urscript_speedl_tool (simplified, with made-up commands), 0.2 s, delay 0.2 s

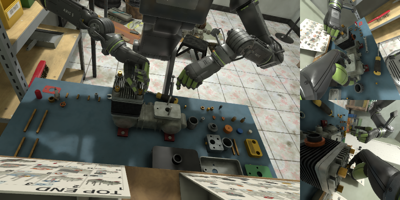R 43 443 427, 19 50 -85, 98 1 22, 0, tips 15 42 122, 15 62 124, 7 45 62, -10 42 56, -22 41 51. L 232 480 518, 0 100 1, 95 0 30, 39, tips 15 -10 124, 15 -84 125, 7 -43 74, -10 -40 66, -21 -39 60. Base. Camera 662, 13 74 66, 98 -18 0

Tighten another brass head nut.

right: speedl(in_tool([-0.001, 0.002, 0.001, 0.43, 0.00, 0.27]), a=5)
right: rq_move(255)
right: set_thumb([0.000, 0.000, 0.000])
right: set_index([0.000, 0.000, 0.000])
right: set_middle([0.000, 0.000, 0.000])
right: set_ring([0.000, 0.000, 0.000])
right: set_little([0.000, 0.000, 0.000])
left: speedl(in_tool([0.001, 0.002, 0.000, 0.00, 0.00, 0.00]), a=5)
left: rq_move(151)
left: set_thumb([0.000, 0.000, 0.000])
left: set_index([0.000, 0.000, 0.000])
left: set_middle([0.000, 0.000, 0.000])
left: set_ring([0.000, 0.000, 0.000])
left: set_little([0.000, 0.000, 0.000])
set_base([0.000, 0.000, 0.00])
